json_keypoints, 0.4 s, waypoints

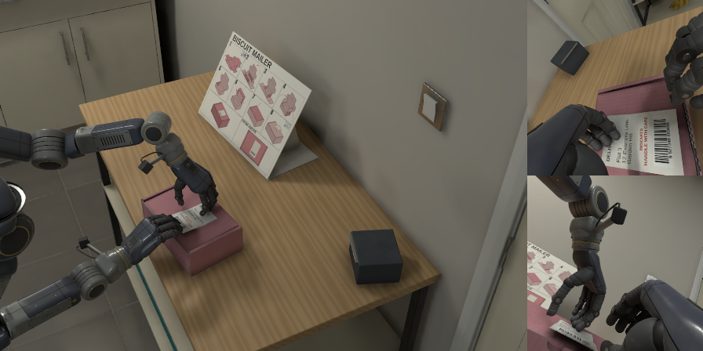R 454 -202 944, 87 5 -49, 50 -9 86, 18, tips 15 30 124, 21 64 125, 4 63 125, -12 64 122, -28 65 110. L 559 -150 923, -5 10 -99, -43 90 11, 50, tips 15 -14 124, 21 -79 125, 4 -79 125, -13 -80 121, -28 -82 109. Base. Camera -114 -1211 2092, 50 57 -65, 75 -66 0
{"right": {"points": [349.3, -208.6, 1003.3, 444.2, -200.4, 927.9, 462.9, -203.7, 960.6], "thumb": [14.8, 30.4, 124.4], "index": [21.0, 63.6, 125.5], "middle": [3.9, 62.8, 125.2], "ring": [-12.0, 63.8, 121.8], "little": [-28.0, 65.4, 109.5]}, "left": {"points": [564.3, -162.5, 1041.7, 543.8, -118.8, 926.5, 573.5, -181.4, 918.6], "thumb": [15.2, -14.3, 124.5], "index": [21.4, -79.2, 125.1], "middle": [3.6, -78.8, 124.8], "ring": [-12.5, -79.8, 121.4], "little": [-27.7, -81.6, 109.3]}, "base": [0.0, 0.0, 0.000]}

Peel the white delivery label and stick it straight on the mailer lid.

{"right": {"points": [351.2, -247.1, 1010.6, 445.9, -239.2, 934.9, 464.8, -242.6, 967.8], "thumb": [14.6, 30.5, 124.5], "index": [21.0, 64.4, 125.7], "middle": [3.9, 63.0, 125.3], "ring": [-12.0, 64.0, 121.8], "little": [-28.0, 65.6, 109.5]}, "left": {"points": [565.7, -162.4, 1032.1, 542.4, -114.3, 918.3, 574.3, -180.8, 908.1], "thumb": [15.1, -15.0, 124.6], "index": [20.6, -83.8, 125.3], "middle": [3.1, -82.9, 126.1], "ring": [-12.6, -80.2, 121.4], "little": [-27.9, -81.5, 109.0]}, "base": [0.1, -0.1, 0.000]}
